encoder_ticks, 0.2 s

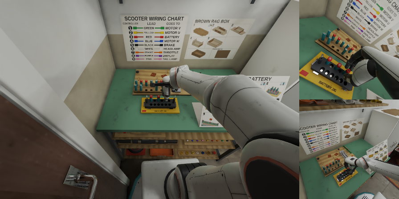R joints -1 -13 133 -14 27 3, 528 20 84, 0 -1 -100, 100 -6 0, 20, tips 22 47 176, 34 87 178, 9 89 178, -14 60 81, -31 58 73. Torso joints 371. Base. Camera 19 152 635, 66 -3 -75, -5 -100 0
2033,1897,3563,1885,2354,2088,20,22,47,176,34,87,178,9,89,178,-14,60,81,-31,58,73,371,0,0,2048

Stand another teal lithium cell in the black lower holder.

2033,1897,3563,1885,2354,2087,28,22,42,176,34,90,178,9,92,178,-14,58,88,-30,57,79,371,0,0,2048
